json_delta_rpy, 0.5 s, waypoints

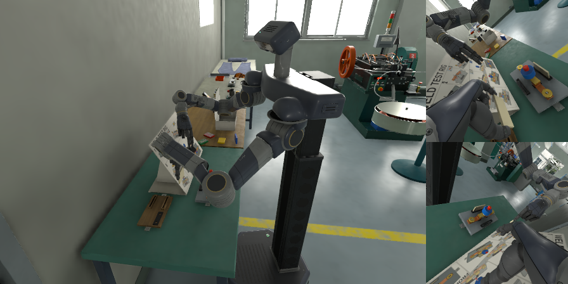R 418 -258 193, 0 0 -100, -17 98 0, 96, tips 15 -12 123, 24 106 124, 6 106 125, -10 40 66, -21 39 60. L 461 -5 164, 0 0 -100, 27 96 0, 49, tips 15 -3 124, 15 -90 125, 6 -44 63, -10 -42 56, -22 -42 51. Base. Camera 404 918 805, -9 -88 -47, -99 11 -2

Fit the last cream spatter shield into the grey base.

{"right": {"position": {"x": 0.2, "y": -0.2, "z": -0.2}, "rotation": {"roll": 0.1, "pitch": 0.0, "yaw": 0.1}, "thumb": {"thumb_x": 0.1, "thumb_y": 0.2, "thumb_z": 0.4}, "index": {"index_x": -0.1, "index_y": 0.1, "index_z": 0.5}, "middle": {"middle_x": 0.0, "middle_y": 0.1, "middle_z": -0.1}, "ring": {"ring_x": -0.1, "ring_y": 0.0, "ring_z": 0.2}, "little": {"little_x": 0.2, "little_y": 0.0, "little_z": 0.0}}, "left": {"position": {"x": -84.4, "y": -59.1, "z": -52.1}, "rotation": {"roll": 0.0, "pitch": 0.1, "yaw": 0.1}, "grip": 0.35, "thumb": {"thumb_x": -0.4, "thumb_y": -9.5, "thumb_z": 0.3}, "index": {"index_x": 0.8, "index_y": 8.3, "index_z": 0.9}, "ring": {"ring_x": -0.2, "ring_y": -0.2, "ring_z": -0.1}, "little": {"little_x": 0.4, "little_y": 0.0, "little_z": -0.2}}, "base": {"forward": 0.1, "left": -0.1, "turn_left": 0.0}}
